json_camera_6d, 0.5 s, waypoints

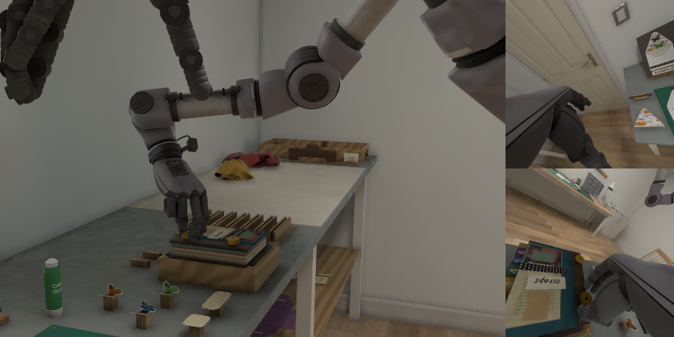R -120 117 1072, -2 98 18, 61 15 -78, 28, tips 15 25 124, 22 68 126, 5 69 125, -11 40 66, -27 38 59. L -95 -60 395, -2 98 19, 98 -2 21, 96, tips 15 12 123, 26 -105 124, 5 -106 125, -16 -106 122, -40 -102 103. Base. Camera 407, 1 -98 -18
{"right": {"position": [-0.120, 0.117, 1.072], "rotation": [0.795, -0.097, 0.598, 0.606, 0.152, -0.781], "gripper": 0.028, "thumb": [0.015, 0.025, 0.124], "index": [0.022, 0.068, 0.126], "middle": [0.005, 0.069, 0.125], "ring": [-0.011, 0.040, 0.066], "little": [-0.027, 0.038, 0.059]}, "left": {"position": [-0.095, -0.060, 0.395], "rotation": [-0.208, -0.184, 0.961, 0.978, -0.024, 0.207], "gripper": 0.096, "thumb": [0.015, 0.012, 0.123], "index": [0.026, -0.105, 0.124], "middle": [0.005, -0.106, 0.125], "ring": [-0.016, -0.106, 0.122], "little": [-0.040, -0.102, 0.103]}, "base": [0.000, 0.000, 0.000]}

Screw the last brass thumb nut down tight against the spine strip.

{"right": {"position": [-0.120, 0.119, 1.073], "rotation": [0.810, -0.097, 0.579, 0.587, 0.159, -0.794], "gripper": 0.019, "thumb": [0.014, 0.026, 0.125], "index": [0.021, 0.060, 0.126], "middle": [0.005, 0.064, 0.126], "ring": [-0.011, 0.040, 0.066], "little": [-0.027, 0.038, 0.059]}, "left": {"position": [-0.095, -0.060, 0.395], "rotation": [-0.208, -0.184, 0.961, 0.978, -0.024, 0.207], "gripper": 0.096, "thumb": [0.015, 0.012, 0.123], "index": [0.026, -0.105, 0.124], "middle": [0.005, -0.106, 0.125], "ring": [-0.016, -0.106, 0.122], "little": [-0.040, -0.102, 0.103]}, "base": [0.000, 0.000, 0.000]}
